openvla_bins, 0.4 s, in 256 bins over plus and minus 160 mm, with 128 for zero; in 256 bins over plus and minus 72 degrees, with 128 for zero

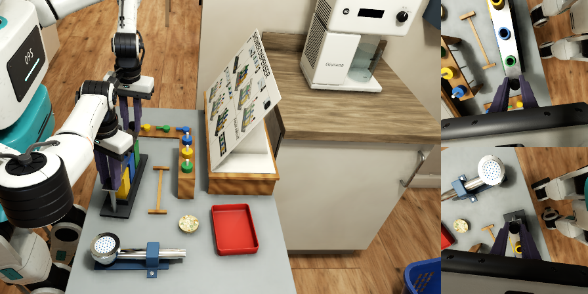R -280 87 903, -10 75 65, -89 -36 27, 25. L -266 -64 1066, -11 75 65, -99 -15 2, 23. Base. Camera 1638, 10 -75 -65

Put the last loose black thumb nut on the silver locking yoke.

128 128 128 128 128 128 28 127 133 132 128 128 128 28 128 128 128
